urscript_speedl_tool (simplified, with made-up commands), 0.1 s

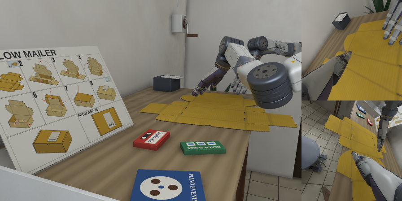R 477 250 1242, 13 98 12, -69 18 -71, 28, tips 55 104 74, 26 141 100, 4 153 102, -17 145 97, -40 121 88. L 271 252 1060, 11 98 -15, 56 -18 -81, 29, tips 55 -104 75, 27 -144 97, 4 -153 102, -18 -145 97, -39 -122 87. Base. Camera 1079, 0 24 97, 100 0 0

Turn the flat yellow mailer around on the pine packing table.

right: speedl(in_tool([0.219, 0.046, 0.044, 0.00, -0.06, -0.02]), a=5)
right: rq_move(180)
right: set_thumb([0.000, 0.000, 0.000])
right: set_index([0.000, 0.000, 0.000])
right: set_middle([0.000, 0.000, 0.000])
right: set_ring([0.000, 0.000, 0.000])
right: set_little([0.000, 0.000, 0.000])
left: speedl(in_tool([0.002, -0.228, 0.008, 0.00, 0.00, 0.00]), a=5)
left: rq_move(178)
left: set_thumb([0.000, 0.000, 0.000])
left: set_index([0.000, 0.000, 0.000])
left: set_middle([0.000, 0.000, 0.000])
left: set_ring([0.000, 0.000, 0.000])
left: set_little([0.000, 0.000, 0.000])
set_base([0.000, 0.000, 0.00])
